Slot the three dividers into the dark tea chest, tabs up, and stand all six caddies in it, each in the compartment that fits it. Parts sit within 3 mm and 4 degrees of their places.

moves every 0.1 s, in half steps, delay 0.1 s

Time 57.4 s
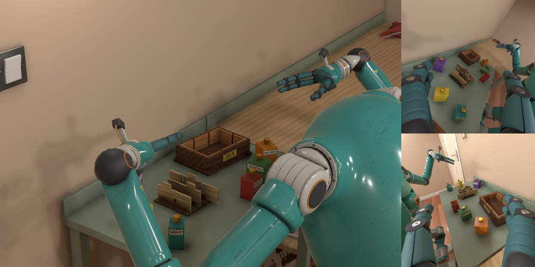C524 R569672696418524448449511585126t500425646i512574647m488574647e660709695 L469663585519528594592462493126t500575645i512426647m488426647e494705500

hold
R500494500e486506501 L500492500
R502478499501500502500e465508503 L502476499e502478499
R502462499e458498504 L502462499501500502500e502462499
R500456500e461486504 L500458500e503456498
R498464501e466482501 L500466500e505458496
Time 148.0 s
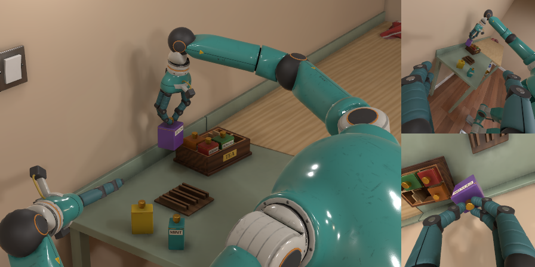C524 R480683675489598516418500442008t500488646i512513646m488511647e559640649 L445653513519528594592462493126t500575645i512426647m488426647e471695427

R564478572500518500500
R565486574500518500500
R564494572500520500500
R559510566500520500500
R548522554500518500500
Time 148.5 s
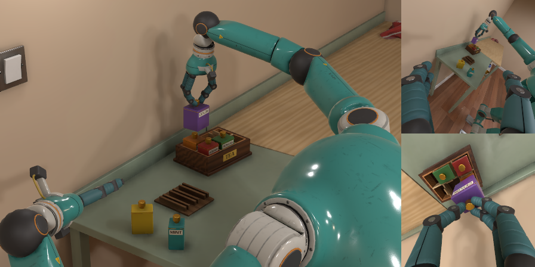C524 R498678696492598517409500458008t500488646i512513646m488511647e567638651 L445653513519528594592462493126t500575645i512426647m488426647e471695427

R529528536500512500500
R511526514500508500500
R502516503
R500504500
hold
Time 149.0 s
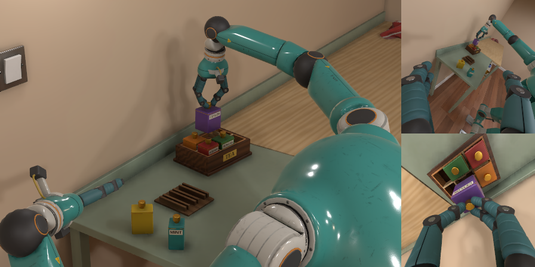C524 R505685704494598517405500468008t500488646i512513646m488511647e569640652 L445653513519528594592462493126t500575645i512426647m488426647e471695427

hold
hold
R500510500
R503518500500502497500
R503518500502502496500
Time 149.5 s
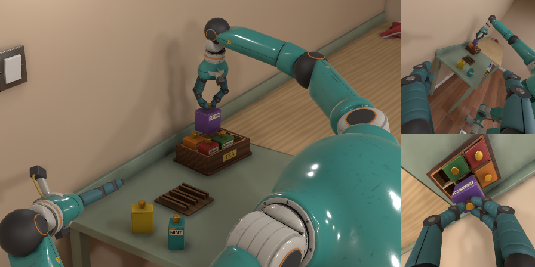C524 R505686704494598517405500468008t500488646i512513646m488511647e569641652 L445653513519528594592462493126t500575645i512426647m488426647e471695427

R500512500
R500508500
R500508500
R500512500
R500516500
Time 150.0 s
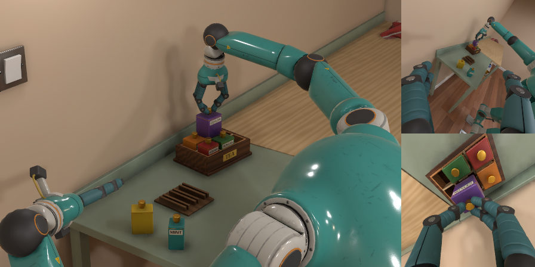C524 R505690705496598518405502468008t500488646i512513646m488511647e570642652 L445653513519528594592462493126t500575645i512426647m488426647e471695427

R500516500
R500514500
R500514500
R500516500
hold
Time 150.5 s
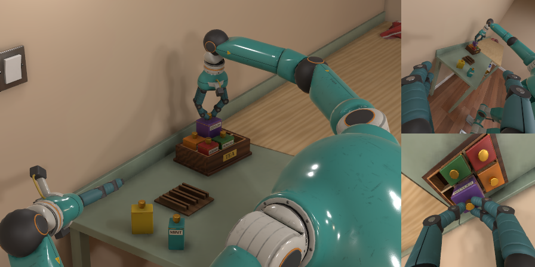C524 R505694705496598518405502468008t500488646i512513646m488511647e570644652 L445653513519528594592462493126t500575645i512426647m488426647e471695427

hold
hold
hold
R500514500
R500528500
R500532500
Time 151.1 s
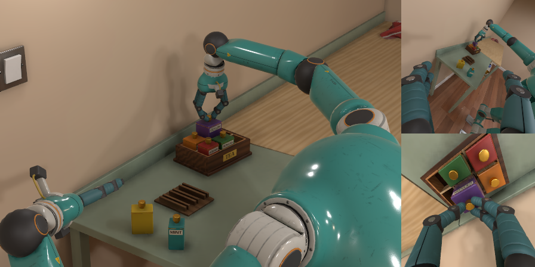C524 R505696705496598518405502468008t500488646i512513646m488511647e570645653 L445653513519528594592462493126t500575645i512426647m488426647e471695427

R502530499e506504501
R502524499
R500516500
R500512500
R500506500
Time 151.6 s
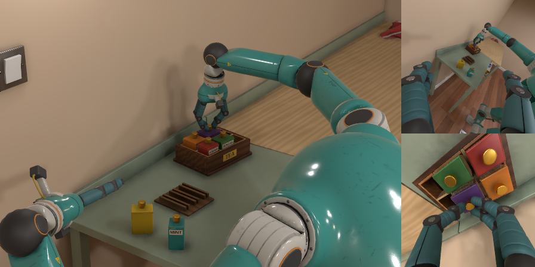C524 R505703704496598518405502468008t500488646i512513646m488511647e571647653 L445653513519528594592462493126t500575645i512426647m488426647e471695427

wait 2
Rt500506497i500495498m500494498
Rt500502499i500498499m500498499
Rt500499500i500501500m500501500
Rt500498500i500503500m500502500
Rt500497500i500504500m500504500
Rt500496500i500505500m500505500
Ri500503500
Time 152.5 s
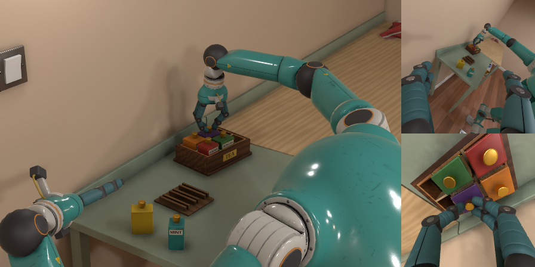C524 R506704704496598518405502468012t500485646i512515646m488513647e571647653 L445653513519528594592462493126t500575645i512426647m488426647e471695427

Rt500497500i500501500m500503500
hold
hold
hold
R500484500t500497500i500502501m500503500
R497470492501496502500
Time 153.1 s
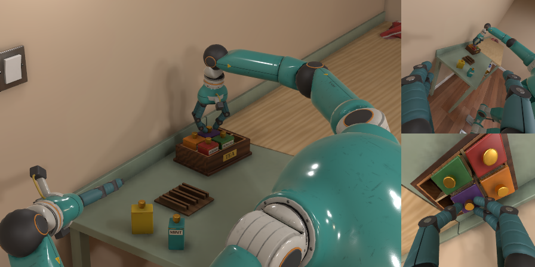C524 R505704704496598518405502468020t500481646i512518646m488518647e571647653 L445653513519528594592462493126t500575645i512426647m488426647e471695427

R487468465501486504500
R476474433502478506500
R467482415502476506500i500501500
R463490406502476506500
R461494404502478506500
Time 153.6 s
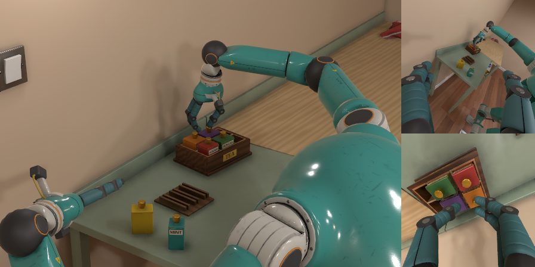C524 R499697689488597519412498453025t500478646i512520647m488520647e577644654 L445653513519528594592462493126t500575645i512426647m488426647e471695427

R463496403502480506500
R463496403502480506500
R461498404504480505500
R461498404504480505500
R461500404504480505500e475496496
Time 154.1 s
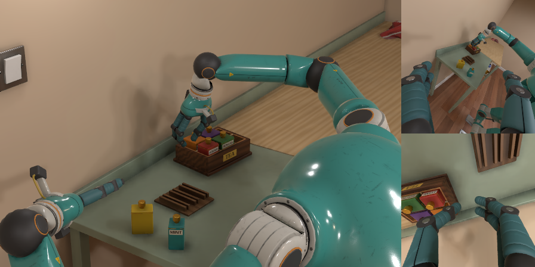C524 R489696662479596519423496437025t500478646i512520647m488520647e577644654 L445653513519528594592462493126t500575645i512426647m488426647e471695427

R461500404504480505500
R461500404504480505500
R461502404504480505500
R461502404505480506500
R460502403506480505500
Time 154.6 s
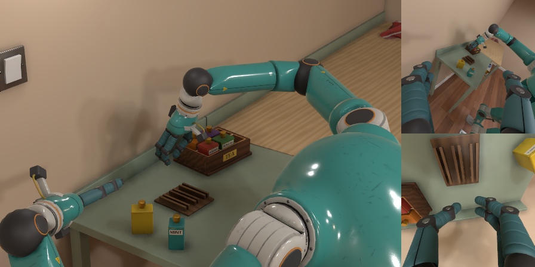C524 R478696635470594519436495423025t500478646i512520647m488520647e567645652 L445653513519528594592462493126t500575645i512426647m488426647e471695427

R461502404506482505500
R461504404506480505500e442504478
R463506406508478507500e437504472
R467506412508478507500e445506473
R470508423508480507500
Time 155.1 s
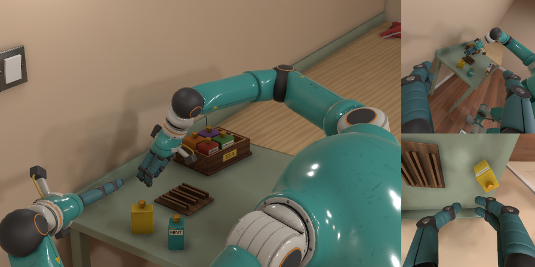C524 R468697609461590519453498412025t500478646i512520647m488520647e551647646 L445653513519528594592462493126t500575645i512426647m488426647e471695427

R479506448506484505500
R490506473505488504500
hold
R500502497500498500500
R500500500
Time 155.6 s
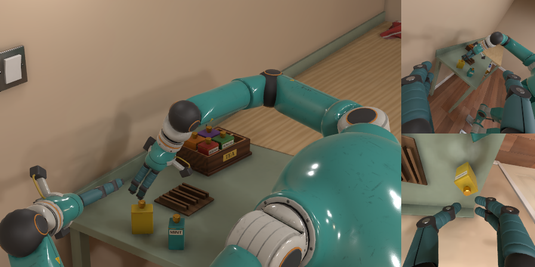C524 R464698599456588518463501407025t500478646i512520647m488520647e543649641 L445653513519528594592462493126t500575645i512426647m488426647e471694427

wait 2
R498502501499500496500
R498504501496500488500
R500508500493500483500
R500510503491500482500
R498512504492500479500
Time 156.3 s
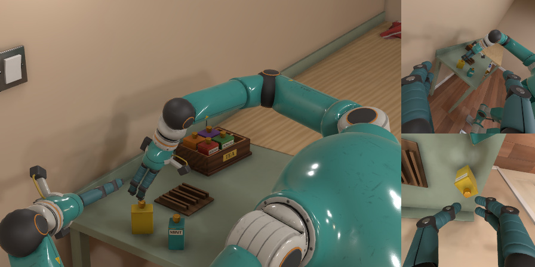C524 R464699599463592515463501407025t500478646i512520647m488520647e541649640 L445653513519528594592462493126t500575645i512426647m488426647e471694427

R500514503493500480500
R498518501493500483500
R500520503495500486500
R500522500497500492500
R500524500
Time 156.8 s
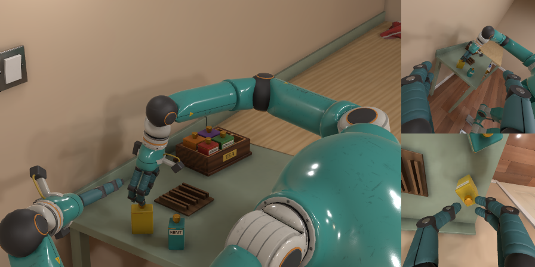C524 R464703599480597509464501407025t500478646i512520647m488520647e538650638 L445653513519528594592462493126t500575645i512426647m488426647e471694427

hold
R500504500
R500500500
Rt500506500i500494500m500494500
hold
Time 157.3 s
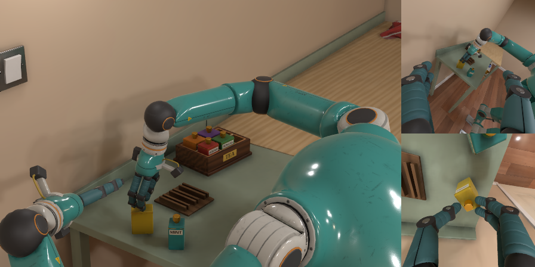C524 R464707599480598509463501407025t500478646i512520647m488520647e537652637 L445653513519528594592462493126t500575645i512426647m488426647e471694427

Rt500506500i500494500
Rt500506500i500494500m500494500
Rt500506500i500494500m500494500
Rt500506500i500494500m500494500
Rt500503499i500498499m500498499
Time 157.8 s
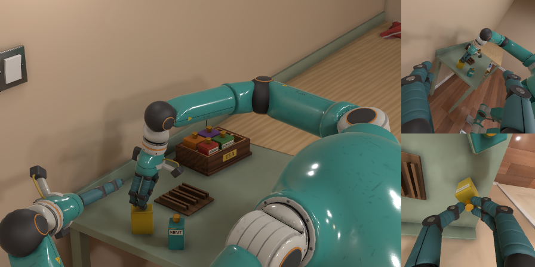C524 R464707599480598509463501407010t500486647i512512647m488513648e538652637 L445653513519528594592462493126t500575645i512426647m488426647e471694427

Rt500506497i500496498m500496498
Rt500509496i500494497m500493497
Rt500510495i500493497m500492496
hold
Rt500510496i500493497m500491497
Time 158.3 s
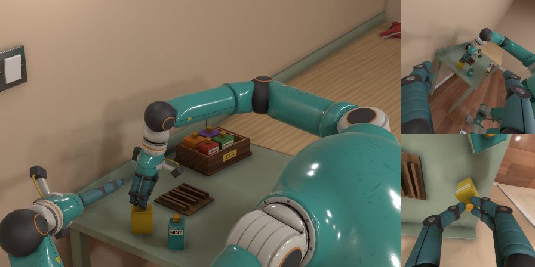C524 R464707599480598509463501407008t500487646i512511647m488512647e538652637 L445653513519528594592462493126t500575645i512426647m488426647e471695427

hold
hold
R502484506500504500500
R506466515500508500500
R518456541500512500500
R530456565500518500500e544470530
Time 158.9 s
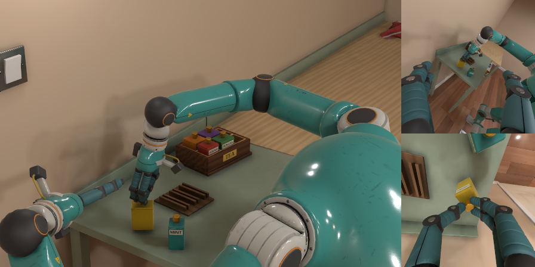C524 R465703601481598509461501408007t500487646i512511647m488512647e538650638 L445653513519528594592462493126t500575645i512426647m488426647e471695427

R538460581500520500500e555470534
R541464589499518498500
R541466592499516498500
R541468592500516500500
R541472592500518500500
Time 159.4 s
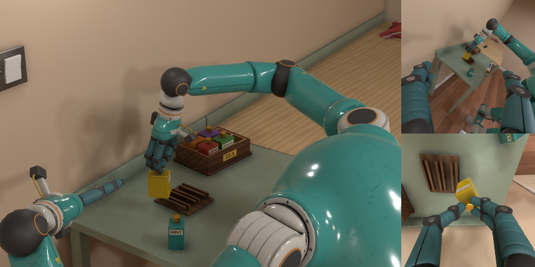C524 R474692623483598512446501416007t500487646i512511647m488512647e553644647 L445653513519528594592462493126t500575645i512426647m488426647e471695427

R542474593500518500500
R542474593500516500500
R542476593500516500500
R543476595502516499500
R543478595502516499500
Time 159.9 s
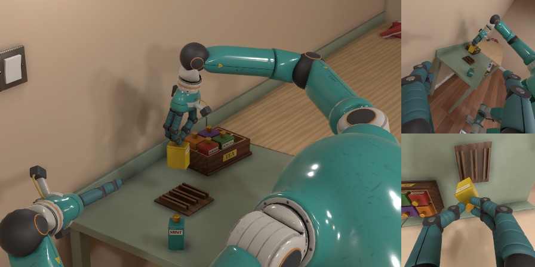C524 R486685649485598514433500426007t500487646i512511647m488512647e569640652 L445653513519528594592462493126t500575645i512426647m488426647e471695427

R542480593500516500500e534484505
R542482593500516500500
R540484595500516500500
R541486596500516500500
R543488595500518500500
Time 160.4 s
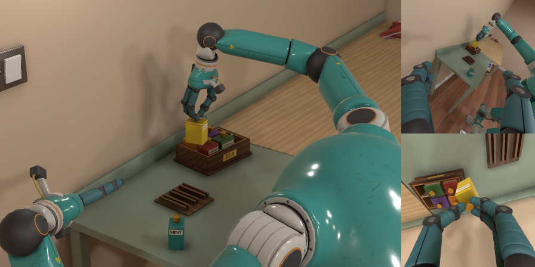C524 R497680676488598515422500437007t500487646i512511647m488512647e577637653 L445653513519528594592462493126t500575645i512426647m488426647e471695427

R544490597502518499500
R544496597503518500500
R543502595501518502500
R537512587500520500500
R530520575502518499500
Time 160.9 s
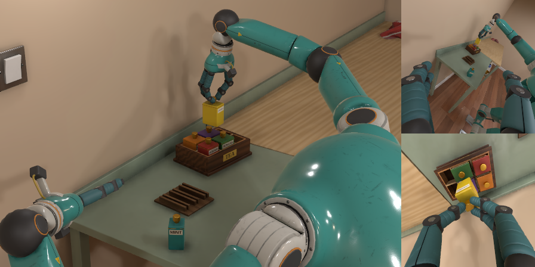C524 R509678703490598517413499451007t500487646i512511647m488512647e577637653 L445653513519528594592462493126t500575645i512426647m488426647e471695427

R520526550503514500500
R511526524503510500500
R504518509502506499500
hold
hold
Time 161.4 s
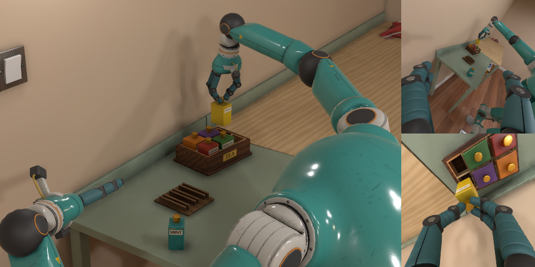C524 R515685715492598518408500462007t500487646i512511647m488512647e572640652 L445653513519528594592462493126t500575645i512426647m488426647e471695427

hold
hold
R500510500498500501500
R503518500498502504500
R503516500
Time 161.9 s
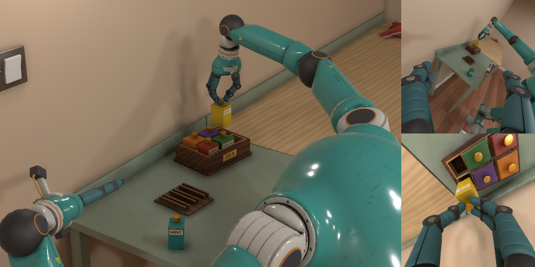C524 R514686715492598517408499462007t500487646i512511647m488512647e572640652 L445653513519528594592462493126t500575645i512426647m488426647e471695427

R502510499498500501500
R500508500498500501500
R500510500
R500514500i500494498m500490496
R500516500
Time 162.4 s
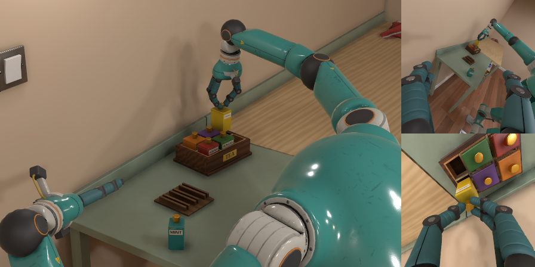C524 R515690714491598517407498463007t500487646i512511647m488512647e574642653 L445653513519528594592462493126t500575645i512426647m488426647e471695427

R500516500
R500514500
R500514500
R500516500
hold
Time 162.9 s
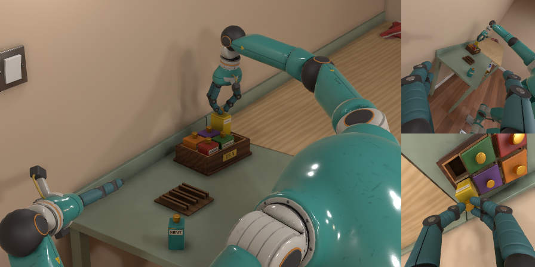C524 R515694715491598517407498463007t500487646i512511647m488512647e574644653 L445653513519528594592462493126t500575645i512426647m488426647e471695427

hold
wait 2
R500500500
R500508500
R500520500
R502528499
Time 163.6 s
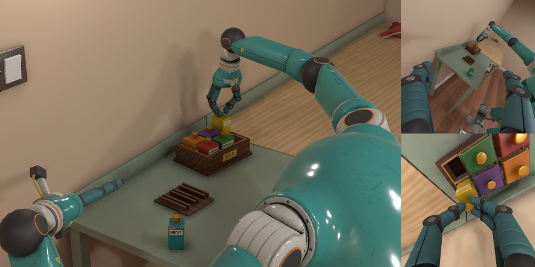C524 R515696715491598517407498463007t500487646i512511647m488512647e575645653 L445653513519528594592462493126t500575645i512426647m488426647e471695427

R502532499
R500528500
R500522500
R500514500
R500508500
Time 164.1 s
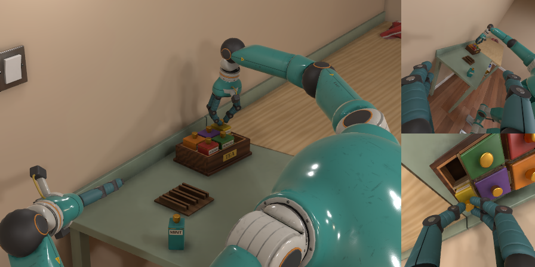C524 R515703714491598517407498463007t500487646i512511647m488512647e575648654 L445653513519528594592462493126t500575645i512426647m488426647e471695427

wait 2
R500502500t500507497i500496499m500493497
Rt500502499i500499500m500497499
Rt500499500i500501500m500501500
Rt500498500i500502500m500502500
Rt500497500i500504500m500503500
Rt500496500i500505500m500504500
R500500500t500496500i500505500m500504500
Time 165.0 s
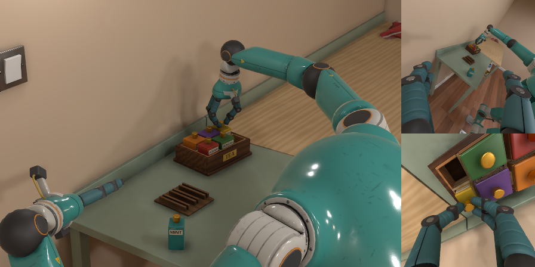C524 R515704714491598517407498463013t500485646i512514647m488515647e575648654 L445653513519528594592462493126t500575645i512426647m488426647e471695427

hold
Ri500501500
Rm500500499
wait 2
R499486498500498500500t500497500i500503500m500503500
R498472494499492498500
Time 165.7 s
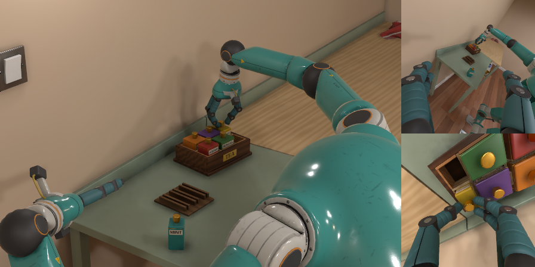C524 R515704714491598517407498462019t500481646i512517647m488518646e575648654 L445653513519528594592462493126t500575645i512426647m488426647e471695427

R493474468497474500500
R486484438494458499500
R483490416493452500500
R477492405494454502500e543486501
R476494401495458504500e537486500
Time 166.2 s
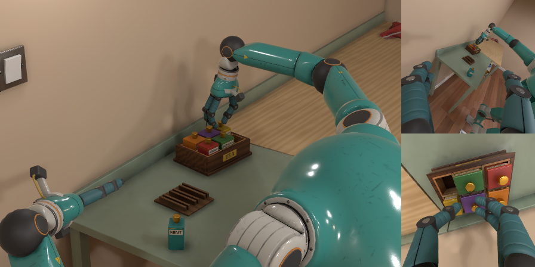C524 R512699699487599509424496435025t500478646i512520647m488521647e582646654 L445653513519528594592462493126t500575645i512426647m488426647e471695427

R477496398495458504500e527490500
R478498399495460504500e522492499
R476498401495462504500
R476496401495462504500
R476498401496462505500
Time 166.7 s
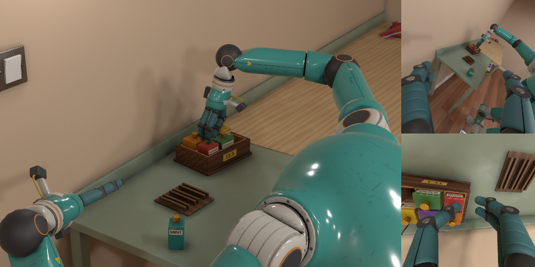C524 R505698671481598500454491412025t500478646i512520647m488521647e589643654 L445653513519528594592462493126t500575645i512426647m488426647e471695427

R476500401498464507500
R476498401498464507500
R475498399496462508500
R476500401496464508500
R477500402499464508500
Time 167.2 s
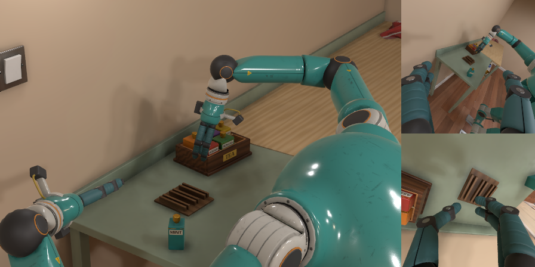C524 R499697643477597490489488401025t500478646i512520647m488521647e588644654 L445653513519528594592462493126t500575645i512426647m488426647e471695427

R478500399500464510500e473508500
R476500401500464510500e470506500
R476500401500462510500
R476498401500462513500
R478502399500462513500
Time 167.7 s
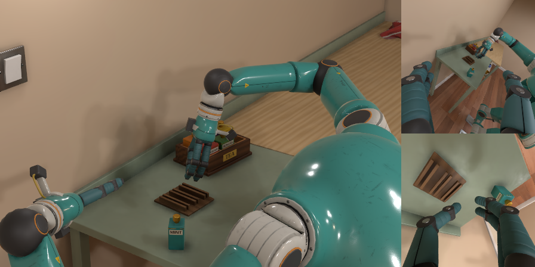C524 R492697615473594482525489404025t500478646i512520647m488521647e580646654 L445653513519528594592462493126t500575645i512426647m488426647e471694427

R476502401501460514500
R477502402502460516500
R479504411502460516500
R481506424502460516500e456514488
R489504451501468514500
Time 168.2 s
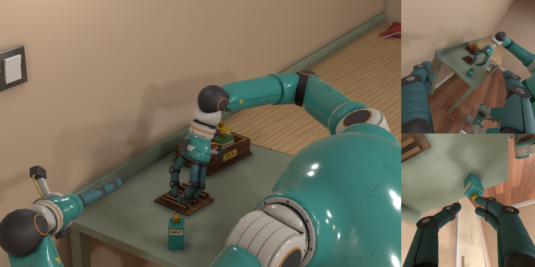C524 R486698589468591472560496420025t500478646i512520647m488521647e566653652 L445653513519528594592462493126t500575645i512426647m488426647e471695427

R495502476501480512500
R500502493501490504500
hold
R500500500500500500500
hold
hold
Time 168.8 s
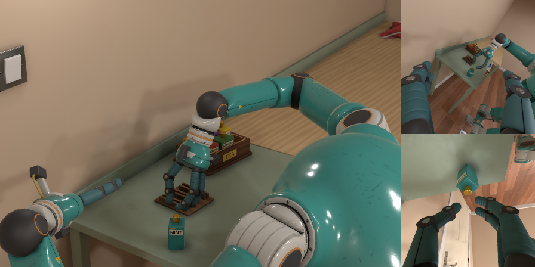C524 R485698584467589468570501429025t500478646i512520647m488521647e562654650 L445653513519528594592462493126t500575645i512426647m488426647e471695427

R498502501503500498500
R497506500507500492500
R496508498512500486500
R497512500515500484500
R497516500515500484500
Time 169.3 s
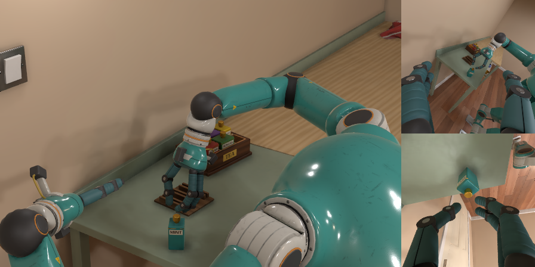C524 R485699584473593474571501429025t500478646i512520647m488521647e558653649 L445653513519528594592462493126t500575645i512426647m488426647e471695427

R497516500515500487500
R499518498513500488500
R497520500510500490500
R499524498
R500522500
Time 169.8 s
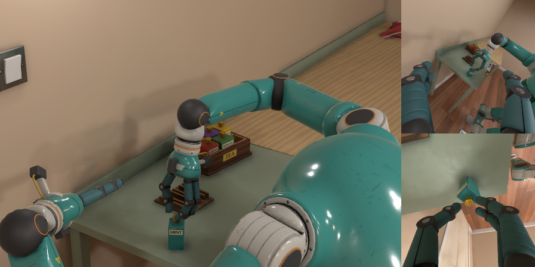C524 R485705584484598486571501429025t500478646i512520647m488521647e549652645 L445653513519528594592462493126t500575645i512426647m488426647e471695427

R502514499
R500504500
hold
Rt500505500i500495500m500496500
Rt500506500i500494500m500495500
Rt500506500m500495500
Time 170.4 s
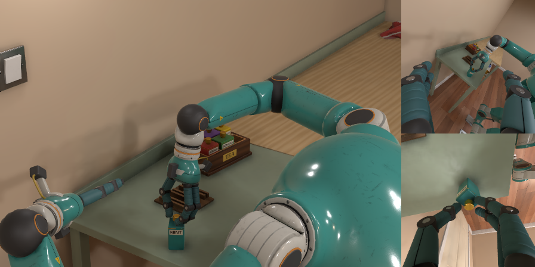C524 R485707584484598485571501429022t500480646i512519647m488519647e548654645 L445653513519528594592462493126t500575645i512426647m488426647e471695427

Rt500506500i500494500m500495500
Rt500501500i500494500m500495500
Ri500494499m500495500
Rt500500499i500499499m500495500
Rm500495500
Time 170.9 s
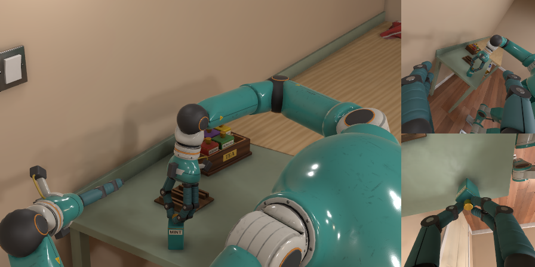C524 R485707584484598485571501429012t500483646i512513647m488512647e548654645 L445653513519528594592462493126t500575645i512426647m488426647e471695427

Rm500495500
Rm500494500
Rt500503499i500498499m500498499
Rt500506498i500496499m500497498
Rt500508497i500495498
